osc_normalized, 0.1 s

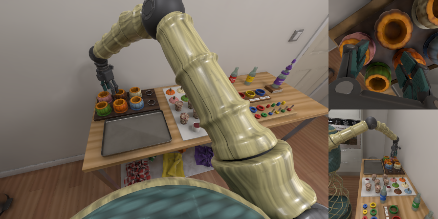R 877 126 122, 0 1 -100, -74 -68 -1, 67. Base. Head -16 45. Camera 128 -24 620, 67 -20 -71, -28 -96 0

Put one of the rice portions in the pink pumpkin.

[-0.062, -0.134, 0.000, 0.000, 0.000, 0.000, -0.20, 0.000, 0.000, 0.000, 0.000, 0.000]
